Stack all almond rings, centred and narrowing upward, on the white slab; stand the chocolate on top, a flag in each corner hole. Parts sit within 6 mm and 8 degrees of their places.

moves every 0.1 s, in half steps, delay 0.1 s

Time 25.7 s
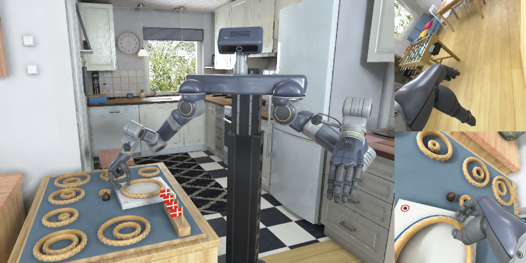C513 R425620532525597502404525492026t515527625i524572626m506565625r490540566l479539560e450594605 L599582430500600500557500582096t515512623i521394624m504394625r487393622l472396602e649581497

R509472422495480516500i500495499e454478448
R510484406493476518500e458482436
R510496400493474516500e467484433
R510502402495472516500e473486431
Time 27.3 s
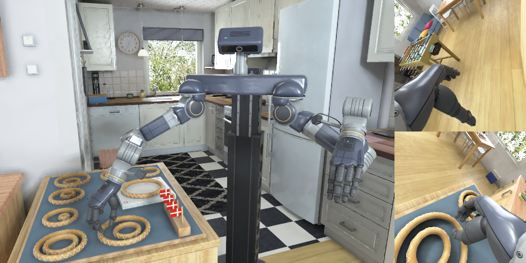C513 R431622451500600501432501426023t515527625i524566625m506565625r490540566l479539560e436578548 L599582430500600500557500582096t515512623i521394624m504394625r487393622l472396602e649581497

R500502492
hold
hold
hold
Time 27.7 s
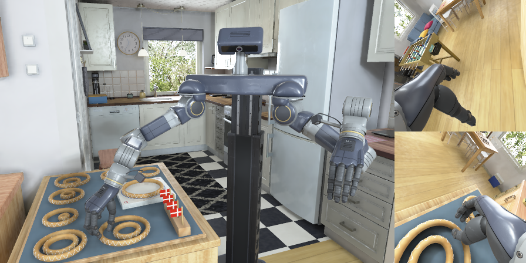C513 R431623447500600500435500424023t515527625i524566625m506565625r490540566l479539560e436578546 L599582430500600500557500582096t515512623i521394624m504394625r487393622l472396602e649581497

hold
R498508502
R498516502
R500516502
R500514502
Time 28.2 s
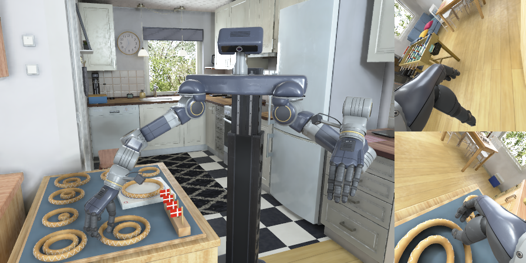C513 R431625447500600500435500424023t515527625i524566625m506565625r490540566l479539560e437579546 L599582430500600500557500582096t515512623i521394624m504394625r487393622l472396602e649581497

R500514502
R500512502
R500512502
R500510502
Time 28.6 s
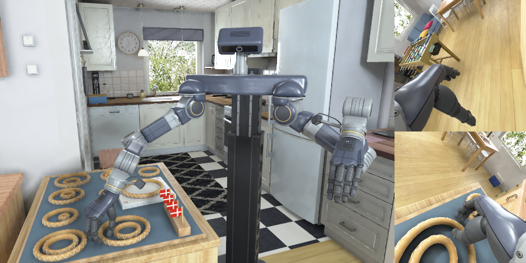C513 R430628447500600500435500424023t515527625i524566625m506565625r490540566l479539560e438580546 L599582430500600500557500582096t515512623i521394624m504394625r487393622l472396602e649581497

R500506502
Rt500501500
hold
hold
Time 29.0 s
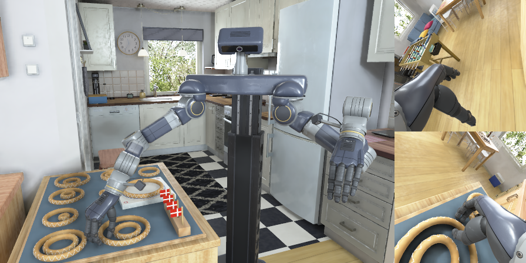C513 R431629447500600500435500424023t515528625i524566625m506565625r490540566l479539560e438581546 L599582430500600500557500582096t515512623i521394624m504394625r487393622l472396602e649581497

Rt500506500i500495500m501495500
hold
Rt500507499i500495500m500495500
Rt501508499i500495500m500495500
Rt501509499i500495500m500495500
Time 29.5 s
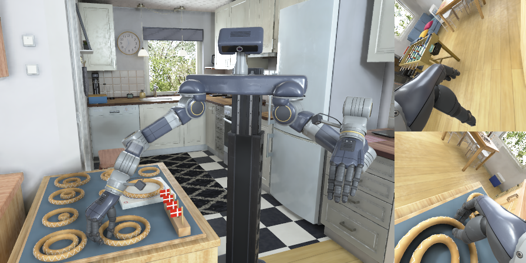C513 R431629447500600500435500424016t514529625i524561625m506560625r490540566l479539560e438581546 L599582430500600500557500582096t515512623i521394624m504394625r487393622l472396602e649581497

Ri499495500m500495500
Rt501510499i499494500m500495500
Rt501511497i499497499m500498499
Rt502520493i499494497m499494496r500500498l500500498
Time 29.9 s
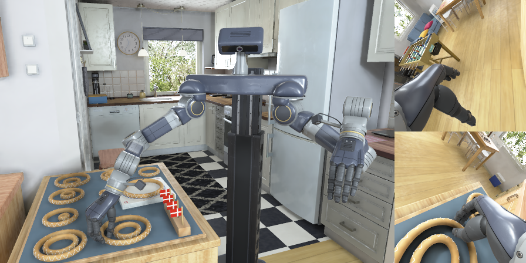C513 R431629447500600500435500424011t514530626i524557626m507556626r490540566l479539560e438581546 L599582430500600500557500582096t515512623i521394624m504394625r487393622l472396602e649581497

Rt503529489i498491495m499491494r500500497
R498496502t503530488i498489495m499490494r500500497l501500497
R498482502t503529489m499489495r500500497
R498460502t503527490r500500497l501500497
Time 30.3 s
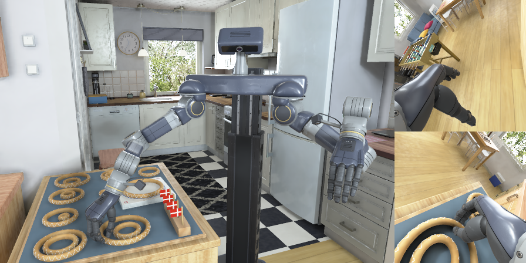C513 R431628447500600500435500424008t514533625i524557625m506556625r490540563l479539557e438581546 L599582430500600500557500582096t515512623i521394624m504394625r487393622l472396602e649581497

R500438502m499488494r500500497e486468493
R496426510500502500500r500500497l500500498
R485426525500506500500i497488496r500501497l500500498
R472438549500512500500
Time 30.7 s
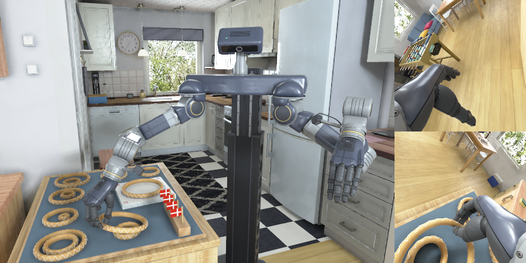C513 R430617448500600500434500425007t514533625i524556625m506556625r490540560l479539554e435575546 L599582430500600500557500582096t515512623i521394624m504394625r487393622l472396602e649581497

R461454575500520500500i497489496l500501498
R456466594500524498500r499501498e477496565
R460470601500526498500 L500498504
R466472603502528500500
